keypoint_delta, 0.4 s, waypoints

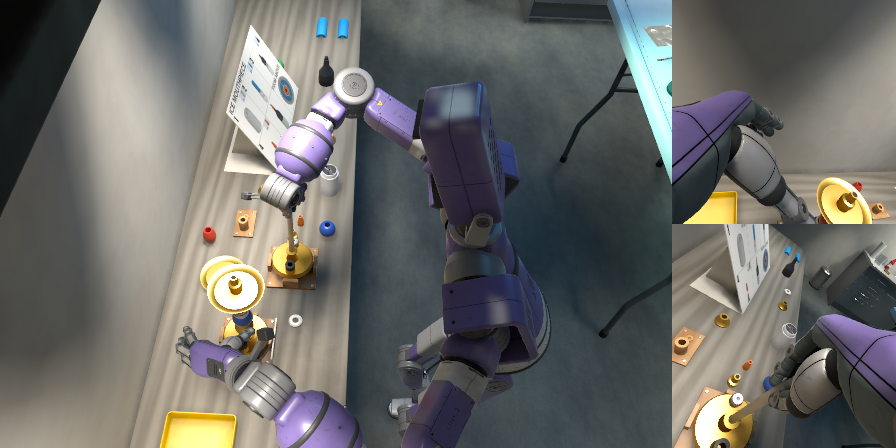R -97 1244 958, 0 100 -1, 22 1 98, 5, tips 16 33 125, 24 52 125, 6 55 125, -10 43 56. L -200 1048 513, -3 64 76, 100 0 4, 96, tips 15 12 123, 21 -106 124, 4 -106 125, -13 -107 122. Base. Camera 1522, 1 81 59, 100 -2 0

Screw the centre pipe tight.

R500500500503500493498500507t500497500i500504500m499504500r500500500 L501500500499500500499499500
